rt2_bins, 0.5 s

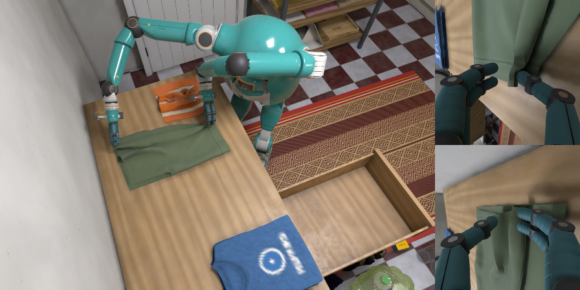R 596 -470 861, 68 31 -67, -45 -54 -71, 27, tips 0 -22 146, 12 22 146, -12 22 146. L 319 -126 851, 62 37 -69, -46 -54 -70, 27, tips 0 23 145, 12 -21 146, -12 -22 146. Base. Camera 1084 284 2103, -45 -22 -86, -40 92 -2

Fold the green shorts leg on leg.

0 107 115 159 119 138 129 173 128 124 128 128 132 128 128 131 128 111 112 157 118 137 129 174 128 132 128 128 124 128 128 125 128 128 128 128
